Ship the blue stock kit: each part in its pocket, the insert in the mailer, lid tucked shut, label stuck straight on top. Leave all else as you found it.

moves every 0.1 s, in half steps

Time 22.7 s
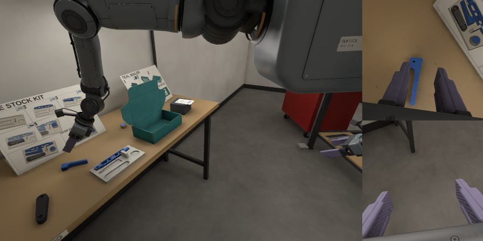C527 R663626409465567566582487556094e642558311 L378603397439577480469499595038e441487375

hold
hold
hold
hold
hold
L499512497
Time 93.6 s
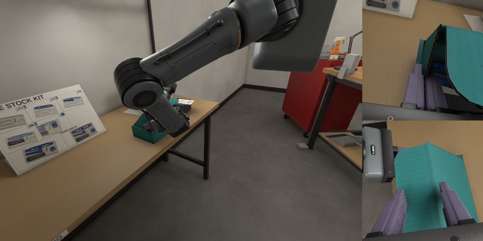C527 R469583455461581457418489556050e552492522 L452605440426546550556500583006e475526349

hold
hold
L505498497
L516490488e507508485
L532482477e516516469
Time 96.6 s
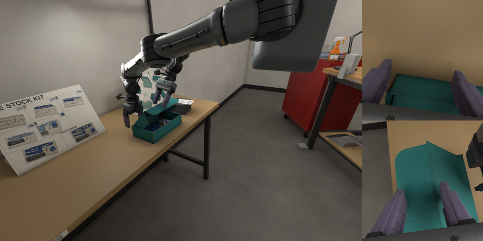C527 R469583455461581457418490556050e552492522 L430613466488599508556500583088e480515407

hold
L508500496
L517500493
L517500493
R500500500502500501500 L512498495
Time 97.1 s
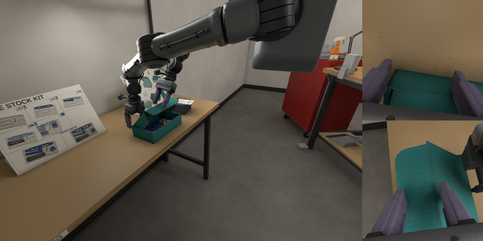C527 R469583455461581457418490556050e552492522 L433614464488599508556500583088e477514402

R500502500505500506500 L505498497
R501506503507500511500 L501500498
R501510504512500516500
R502514507514500521500
R500516506514500521500
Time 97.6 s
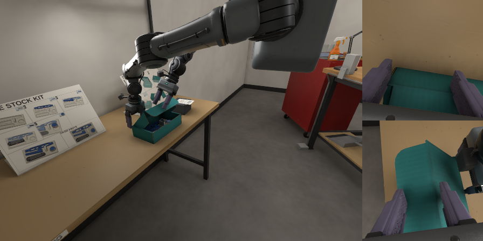C527 R469585455451579464420475554050e553492523 L433613464488599508556500583088e477514401

R496518505512500516500
R494522506508500509500
R491524510505500504500
R489526509501500498500
R491526510496502492500
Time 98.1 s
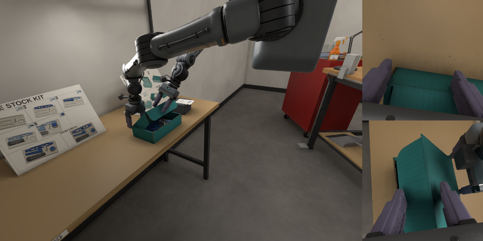C527 R467590456446577468422467553051e553496522 L434613464488599508557500582088e477514401

R493526508494502492500
R494524506496500492500
R494524506
R496524505
R501522503501500503500
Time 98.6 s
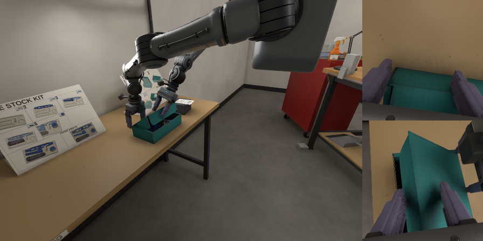C527 R466595457449579465420473554051e552500521 L433613464488599508556500583088e477514401

R501524503505502506497
R501526503506502506508
R502524501508500507500
R504522501508500509500
R504522499509500511512
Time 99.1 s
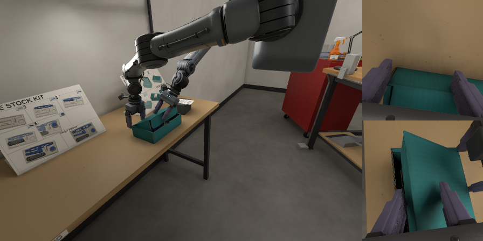C527 R467600456443576469423463552050e552503521 L433613464488599508556500583088e477514401

R504518499507502511500
R505512497504502508500
R505508497499500497500
R505506497492500485509
R508506496486500477500
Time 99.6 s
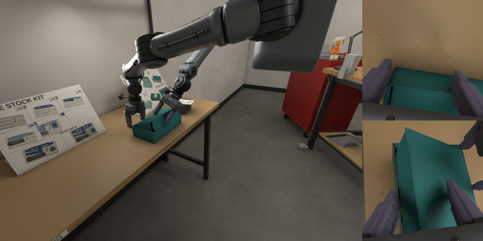C527 R469603456443576470423463552072e552505520 L433613464488599508557500583088e477514401

R509506492481500473504
R514514490478500470500
R514518490480500469500
R514520490483498474500
R511520493486498479500
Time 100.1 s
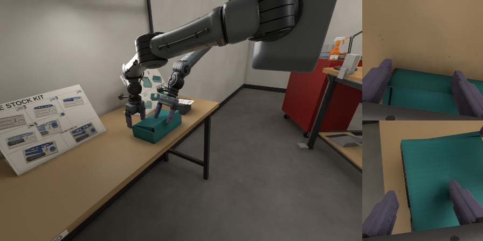C527 R471605455462582456418492556076e551507518 L433613464488599508556500583088e477514401

R506520494491500487500
R503518497495500494500
R503514497
R503508497499500497500
hold
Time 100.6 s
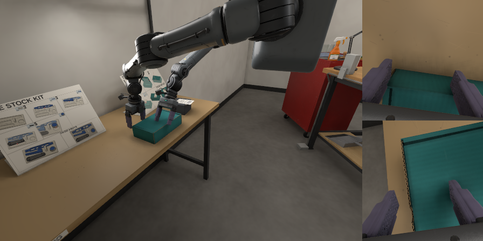C527 R471608454467582453417499556076e550510517 L433613464488599508556500583088e477514401

hold
hold
hold
L503502499
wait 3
R506486495 L492490504
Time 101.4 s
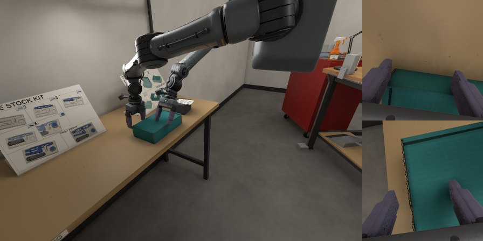C527 R471608454467582453417499556076e550510517 L433613464488599508556500583088e477514401

R509466499 L485474508
R513446519 L487446507
R524436539 L492428498502502501500
R534440552498502499500 L498438472506508506500e461474417
R540450561496504499500 L502456446514514510500e456492373
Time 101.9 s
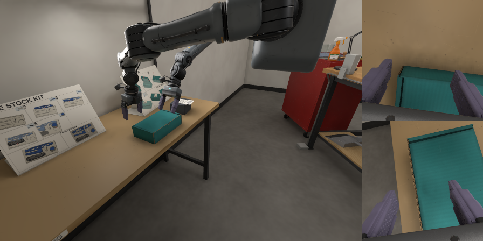C527 R478593463467582453418500557076e557500527 L431599462485598512560499580088e472507393

R538466554492512500500 L504468428517518514500e465492349
R531484543483524501500 L504474420520520517500
R524498530479530500500 L507478416522520517500
R520506523479530500472 L510478415522520517492
R517506520479530500500 L509478417520522517500
